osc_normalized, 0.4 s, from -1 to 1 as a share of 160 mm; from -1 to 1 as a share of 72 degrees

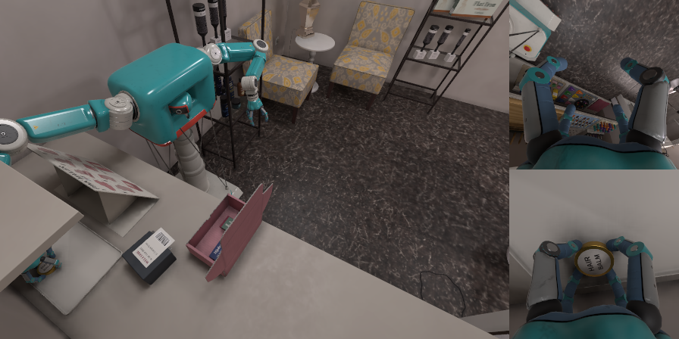R 142 -779 867, -1 1 -100, 55 -84 -1, 50, tips 0 -31 123, 32 0 123, 0 32 123, -32 0 123. L 319 301 824, 26 0 -97, -1 100 0, 96, tips 0 54 123, 55 0 123, 0 -55 123, -55 0 123. Base. Camera 853 -612 1696, -32 53 -79, 85 53 1

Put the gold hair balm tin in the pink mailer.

[0.002, 0.000, 0.074, 0.000, 0.000, 0.000, 0.44, 0.000, 0.000, 0.000, 0.000, 0.000, 0.000, 0.000, 0.000, 0.000, 0.000, 0.000, 0.000, 0.000, 0.000, 0.000, 0.000, 0.000, 0.000, -0.53, 0.000, 0.000, 0.000, 0.000, 0.000, 0.000, 0.000, 0.000, 0.000, 0.000, 0.000, 0.000, 0.000, 0.000, 0.000]
